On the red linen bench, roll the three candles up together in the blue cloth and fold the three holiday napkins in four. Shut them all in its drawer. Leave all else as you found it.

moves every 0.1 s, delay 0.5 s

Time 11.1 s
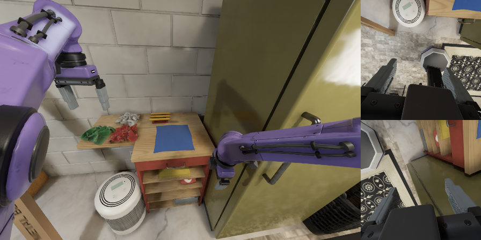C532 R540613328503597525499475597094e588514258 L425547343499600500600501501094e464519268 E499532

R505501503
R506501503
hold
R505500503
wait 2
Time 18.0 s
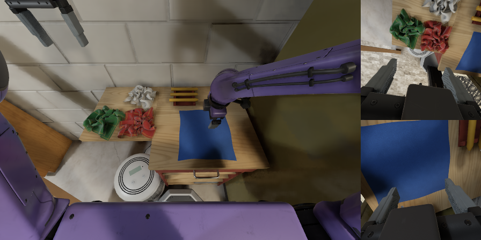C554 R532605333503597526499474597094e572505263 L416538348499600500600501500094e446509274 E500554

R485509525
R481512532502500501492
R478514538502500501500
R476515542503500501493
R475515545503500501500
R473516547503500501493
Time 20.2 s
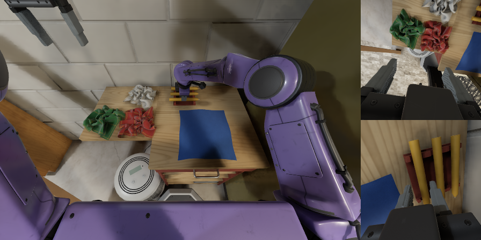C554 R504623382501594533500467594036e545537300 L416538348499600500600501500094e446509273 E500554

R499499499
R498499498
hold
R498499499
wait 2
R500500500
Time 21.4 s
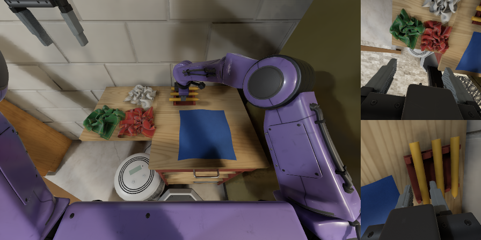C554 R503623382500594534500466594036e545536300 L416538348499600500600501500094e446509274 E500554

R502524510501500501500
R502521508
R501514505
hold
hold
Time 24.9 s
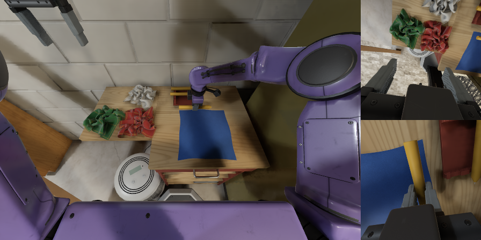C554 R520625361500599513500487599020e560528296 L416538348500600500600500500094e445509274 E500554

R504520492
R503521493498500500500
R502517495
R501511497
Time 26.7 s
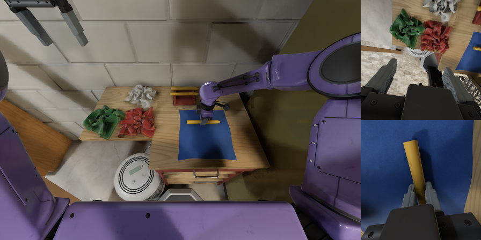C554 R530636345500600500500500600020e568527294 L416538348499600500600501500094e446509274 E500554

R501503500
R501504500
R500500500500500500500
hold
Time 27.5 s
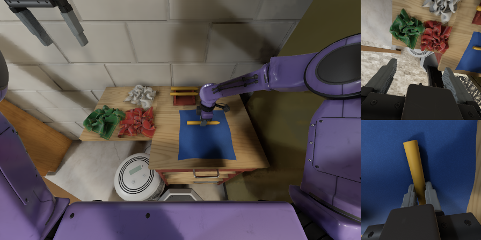C554 R530638346500600500500500600020e568528295 L416538348499600500600500500094e446509274 E500554

R500500500500500500510
R500500500500500500507
hold
R500500500
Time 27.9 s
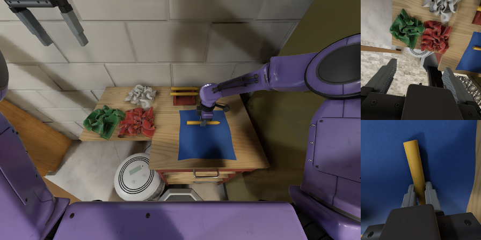C554 R530638345500600500500500600020e568527295 L416538348499600500600501500094e446509274 E500554

hold
hold
R500499500
R500492501
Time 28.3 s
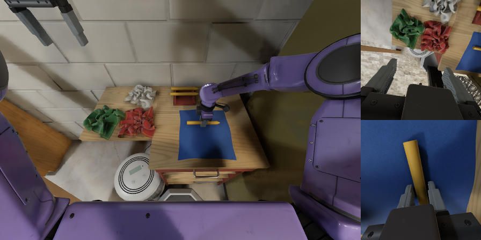C554 R530638345500600500500500600027e568527295 L416538348499600500600501500094e446509274 E500554

R500483501
R500477502
R499475503
R496478509502500500500
R491482516504500499503
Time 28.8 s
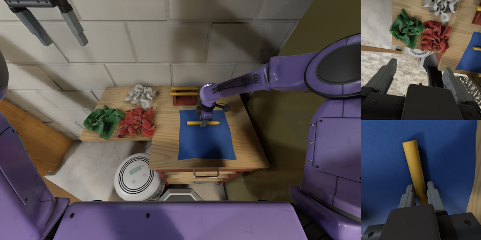C554 R530638345500600500500500600027e568527295 L416538348499600500600501500094e446509274 E500554

R483487528508500500500
R475489538512500500500
R468490548516500500500
R464491555518500500500
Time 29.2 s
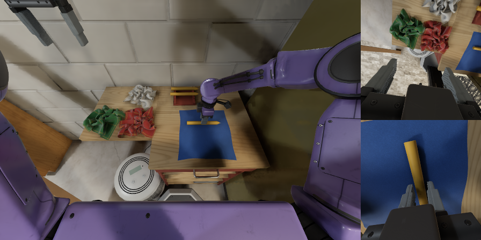C554 R530632346500600500500500600027e569525293 L416538348499600500600501500094e445509274 E500554

R463492559519500500500
R464493559520500500503
R469495556519500500500
R474497551517500500500
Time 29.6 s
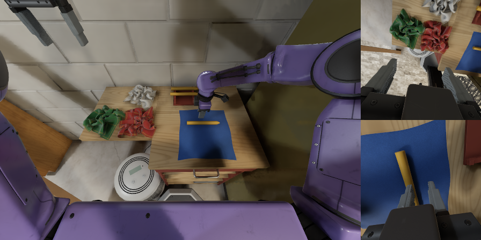C554 R525626354500600508500492600030e565524293 L416538348499600500600501500094e445509274 E500554

R481501545514500500500
R486506539512499500500
R491511533510499501500
R494515527508500501500
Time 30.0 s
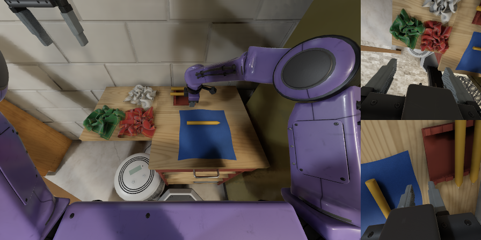C554 R513624373501596528500472596033e553529296 L416538348499600500600501500094e446509274 E500554

R497516520
R499516515503500500500
R500515511
R500514508
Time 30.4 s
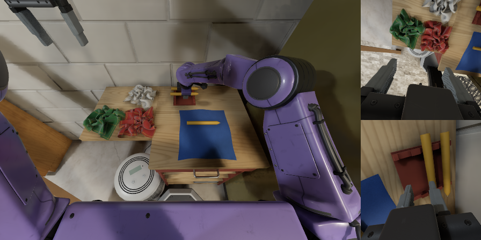C554 R506624389501590543500457590033e544537300 L416538348499600500600501500094e446509274 E500554

R500512506
R500509505
hold
hold
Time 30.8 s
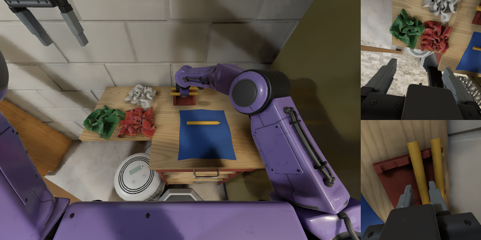C554 R504629396500587549500451587033e541545303 L416538348499600500600501500094e446509274 E500554

hold
hold
R500500500500500500496
hold
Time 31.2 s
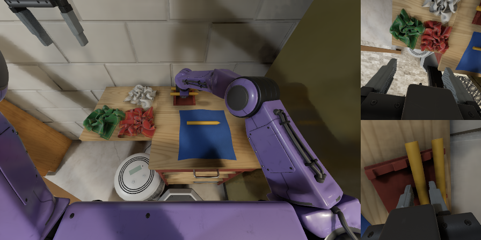C554 R504633399500587550500450587033e540550304 L416538348499600500600501500094e446509274 E500554

R500500500500500500496
hold
R500500500500500500496
hold
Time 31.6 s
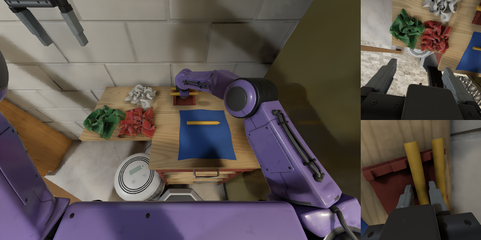C554 R504633399500587550500450587032e540551305 L416538348499600500600501500094e446509274 E500554

R500500499500500500496
hold
R500500500500500500496
hold
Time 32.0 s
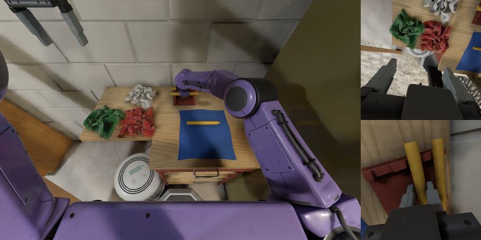C554 R504633399500587550500450587021e540551305 L416538348499600500600501500094e446509274 E500554

hold
hold
R500495499
R500489498499500500500
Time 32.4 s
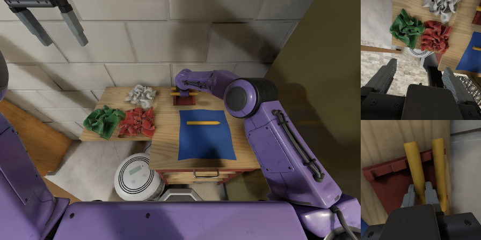C554 R504633399500587550500450587020e540551305 L416538348499600500600501500094e446509274 E500554

R500482496498500500500
R501479495497500500500
R501480494497500501500
R501484493496500501500
R502490488496500500500
R506496482494500500500
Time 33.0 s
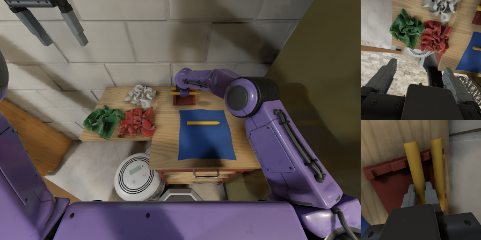C554 R504632399500587549500451587020e540550304 L416538348499600500600501500094e446509273 E500554

R510499472493500500500e515480495
R515500464491500500500
R519500455489500500500
R523500448488500500500
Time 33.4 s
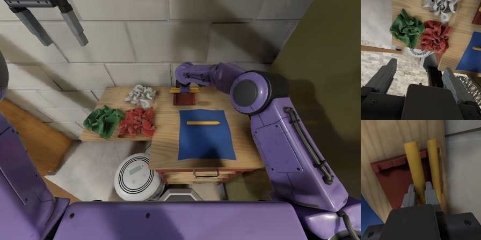C554 R504625397500589546500454589020e542546303 L416538348499600500600501500094e445509274 E500554

R525500442487500500500
R527500439486500500500
R528501439486500500500
R527501440486500500500
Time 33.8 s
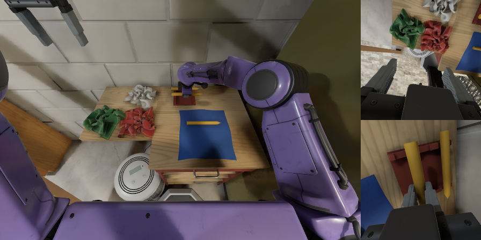C554 R509625386500593537500463593020e548537301 L416538348500600500600500500094e446509274 E500554

R526501443487500500500
R523501448488500499500
R519501456489500499500
R515502464491500499500
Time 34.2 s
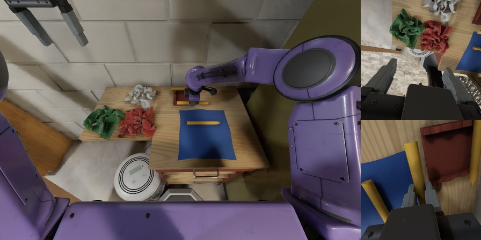C554 R517625366499597524500476597020e557526295 L416538348500600500600500500094e446509274 E500554

R511504473493501500500
R508507479494501500500
R506510484495500500500
R505513486496500500500
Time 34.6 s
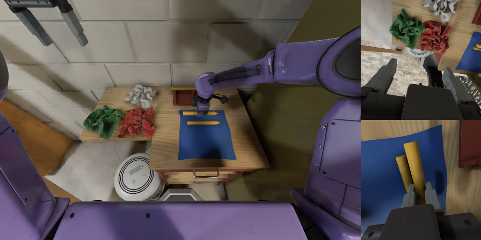C554 R524625350500599512500488599020e564521290 L416538348500600500600500500094e445509274 E500554

R503515489497500500500
R502515493
R501514496
R501514498
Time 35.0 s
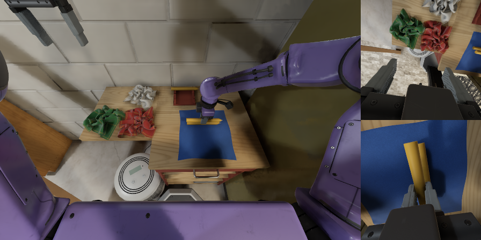C554 R528627340500600503500497600020e568519287 L416538348500600500600500500094e445509274 E500554

R500513499e500507507
R500512500
R500510500
R500508500
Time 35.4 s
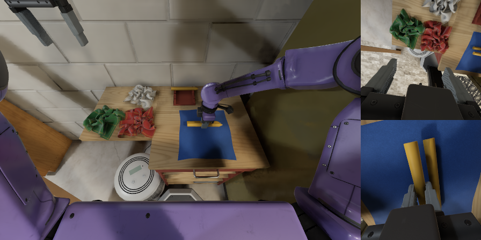C554 R529632337500600500500500600020e568520288 L416538348499600500600501500094e445509274 E500554

hold
hold
hold
R500500500500500500510
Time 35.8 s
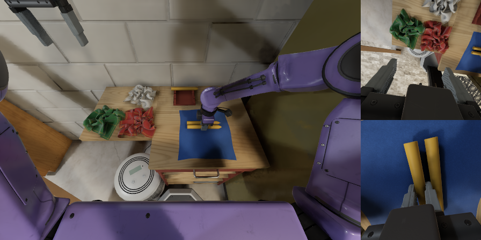C554 R529636337500600500500500600020e568522291 L416538348499600500600501500094e446509274 E500554

R500500500500500500506
hold
hold
hold
hold
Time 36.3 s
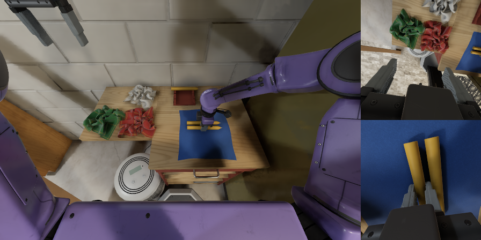C554 R529638337500600500500500600020e568523292 L416538348499600500600501500094e446509274 E500554

hold
R500492500
R500483500
R500476500
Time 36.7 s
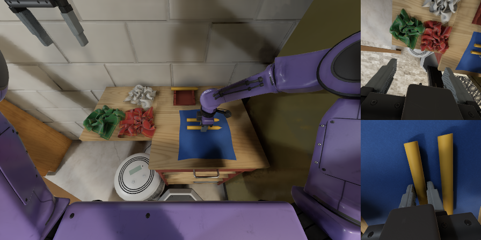C554 R529638337500600500500500600026e568523292 L416538348499600500600501500094e446509274 E500554

R500475501
R498479505501500500500
R496484512503500500500
R491488522506500500500
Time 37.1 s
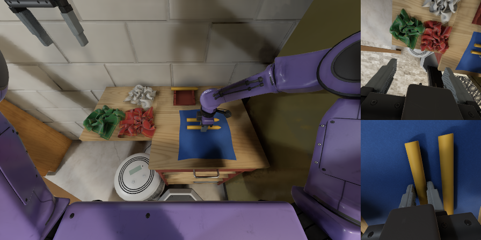C554 R529638337500600500500500600026e568523291 L416538348499600500600501500094e446509274 E500554

R487490532509500500503
R483492542512500500500
R480492550514500500500
R477493556516500500500
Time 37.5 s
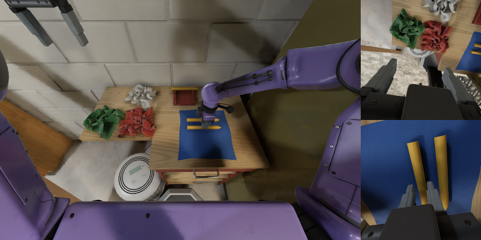C554 R529629338500600501500499600026e569520288 L416538348499600500600501500094e446509274 E500554

R475493561518500500500
R475494563519499500500
R475495564520499500503
R476496562519500500500
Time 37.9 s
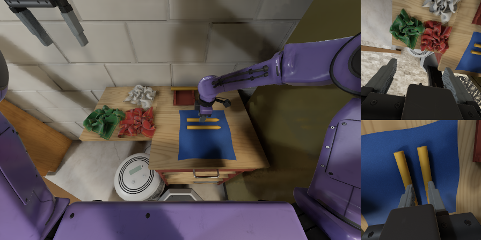C554 R525626347500600510501490600029e566520289 L416538348499600500600501500094e446509274 E500554

R478496559518500500500
R481497553517500500500
R484498547515500500500
R487501540513500500500
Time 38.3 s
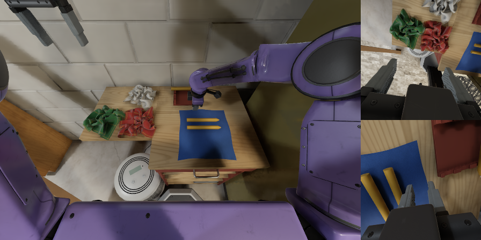C554 R517623369500595531500469595029e554526294 L416538348499600500600501500094e446509274 E500554

R490503535511500500500
R492507530510499500500
R494510527510499500500
R496513524508500500500
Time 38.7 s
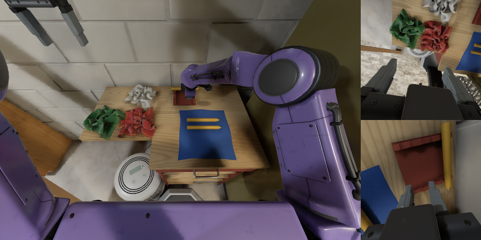C554 R510622389500587548500452587032e544535298 L416538348499600500600501500094e446509273 E500554

R497514522506500500500
R499515520
R499517518
R500517515
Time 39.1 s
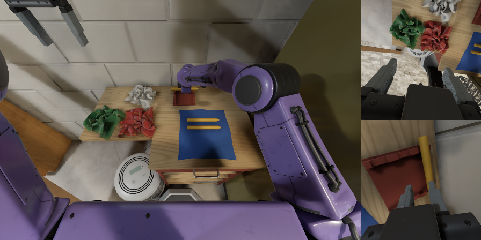C554 R506623399500582558500442582032e540541301 L416538348499600500600501500094e446509274 E500554

R500515512
R500509507
hold
R500501501
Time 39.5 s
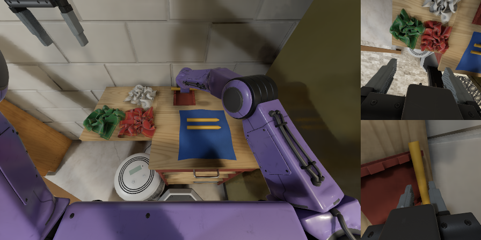C554 R505628408500577563500437577032e537552304 L416538348499600500600501500094e446509274 E500554

hold
hold
hold
R501500500500500500496
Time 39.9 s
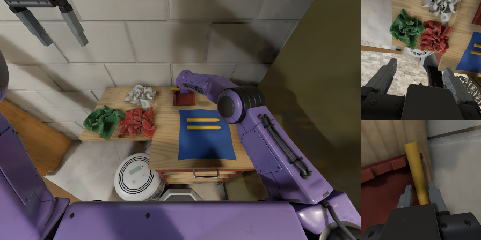C554 R505633411500577564500436577032e537559306 L416538348499600500600501500094e446509273 E500554

hold
R500499500500500500496
hold
R500500500500500500496
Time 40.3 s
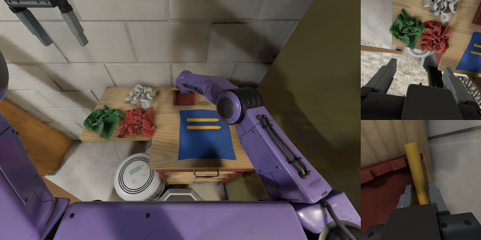C554 R505633412500577564500436577032e537559306 L416538348499600500600501500094e446509274 E500554

hold
R500500500500500500496
hold
hold
